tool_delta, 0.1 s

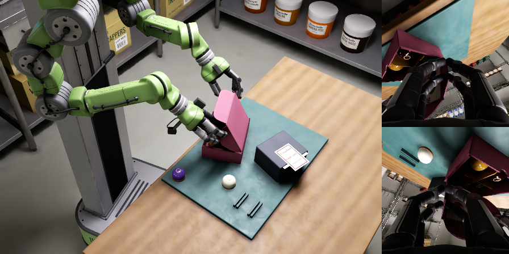R 81 977 869, 74 66 -13, -10 30 95, 0, tips 19 -8 146, 18 5 146, -18 4 145, -18 -12 146. L 141 982 1049, 60 72 -34, 76 -40 51, 0, tips 19 7 146, 18 -6 146, -18 -7 146, -18 7 147. Base. Camera 1972, 0 73 68, 100 0 0

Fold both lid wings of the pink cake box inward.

R495501503502504503500t500503499i500496498m500498499r500501499 L492514514504499507500t500498499i500504498m500506498r500494497
